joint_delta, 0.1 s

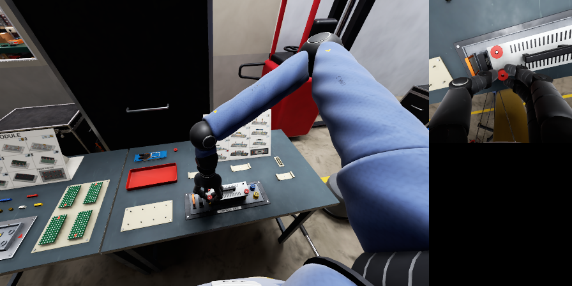R joints 101 24 -119 133 -65 -9 -58, 497 -66 102, 0 0 -100, -31 -95 0, 10, tips 0 -16 177, 15 17 178, -15 17 178. Torso joints 807. Base. Head -12 43. Camera 139 -21 778, 71 -14 -69, -20 -98 0

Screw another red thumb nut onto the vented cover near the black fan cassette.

R491501510499486501756490t500513495i500491496m500489496 B500500500 E499500
